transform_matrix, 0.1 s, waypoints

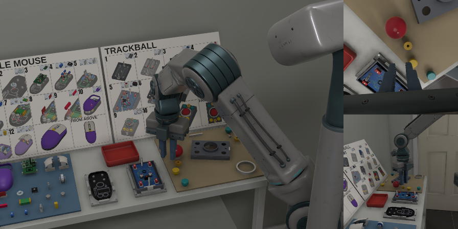R 550 54 884, 0 0 -100, -84 -54 0, 18. Camera -543 784 1857, 70 -47 -54, -57 -82 -2
matrix: 0.545 -0.839 -0.002 0.550 -0.839 -0.545 -0.001 0.054 0.000 0.002 -1.000 0.884; gripper: 0.018

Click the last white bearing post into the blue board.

matrix: 0.711 -0.704 -0.003 0.559 -0.704 -0.711 0.000 -0.043 -0.002 0.002 -1.000 0.884
